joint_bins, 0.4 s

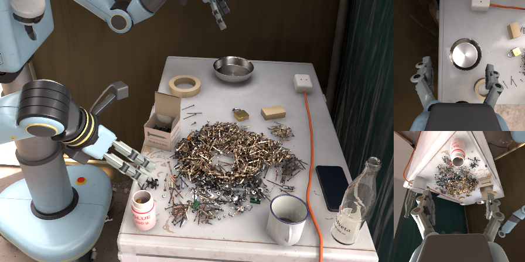R joints 30 67 84 94 -94 129, 493 -512 226, 35 46 -82, -79 62 1, 104. L joints 52 0 86 0 -104 0, 676 240 200, 50 0 -86, 0 -100 0, 104. Torso joints 401. Camera 660 -1060 743, -4 78 -63, 100 7 2

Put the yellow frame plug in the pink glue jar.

done
